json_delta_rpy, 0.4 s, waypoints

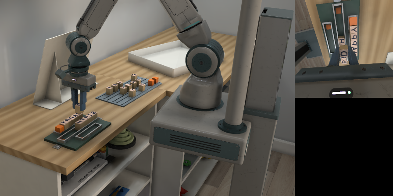R 452 157 899, 0 0 -100, 99 -14 0, 21. Base. Camera -176 1294 1505, 29 -87 -40, -94 -34 5

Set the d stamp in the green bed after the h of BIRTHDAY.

{"arm": {"position": {"x": 0.1, "y": 37.1, "z": -22.0}, "rotation": {"roll": 0.2, "pitch": -0.1, "yaw": 0.1}, "grip": 0.11}}
